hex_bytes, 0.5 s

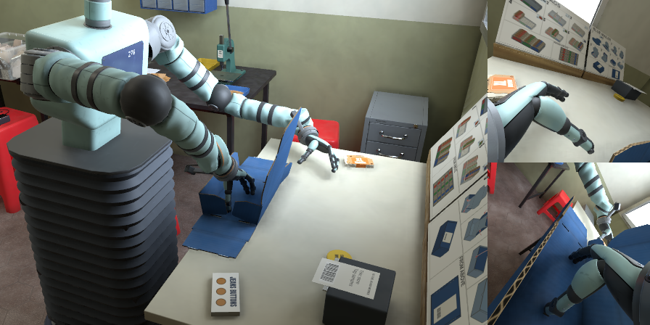R -1 670 1049, 15 99 -7, 53 -2 85, 81, tips 12 -11 102, 18 89 104, 3 90 105. L 224 644 1205, -30 38 -87, -94 0 33, 81, tips 13 11 103, 18 -89 104, 3 -89 106. Base. Camera 1462, 1 47 88, 100 -2 0

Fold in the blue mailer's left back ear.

80080080080080080000080C7FF8037EE7FA7FE7FF7F38018828B1A5581D8037F34BB7FE7388087FE8B78118008AC7F5800800800
